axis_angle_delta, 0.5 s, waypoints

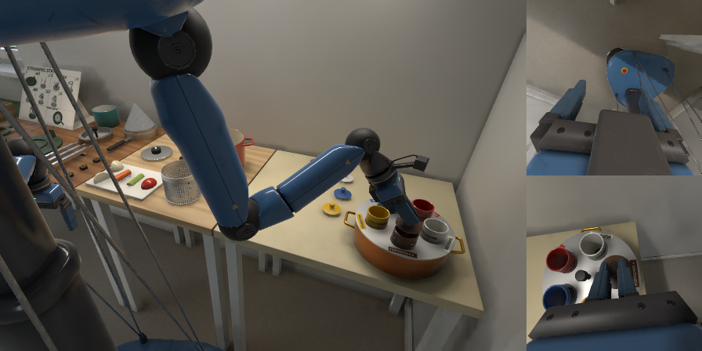R 198 -702 162, -17 -62 -77, -96 27 0, 16. L 231 248 63, 0 0 -100, 0 -100 0, 94. Base. Camera -376 -369 627, 85 4 -53, 5 -100 1

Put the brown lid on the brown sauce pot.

right position: 0.2 0.0 -1.8; rotation: -0.10 -0.44 0.89 0.7; gripper: 0.8
left position: 0.1 0.0 0.0; rotation: 0.91 -0.42 -0.03 0.3
base: 0.0 0.0 0.0
